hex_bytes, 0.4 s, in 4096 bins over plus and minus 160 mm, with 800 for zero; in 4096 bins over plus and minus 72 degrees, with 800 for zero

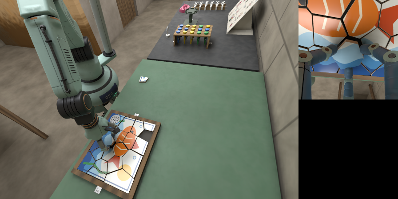R -264 551 259, 1 100 0, -70 1 -71, 48, tips 0 -31 146, 27 16 146, -28 17 146. Base. Camera 596, -11 76 64, 99 14 0

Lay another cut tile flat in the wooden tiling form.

80282E80C7FF7FF811C36800800800800800800800800800800800800
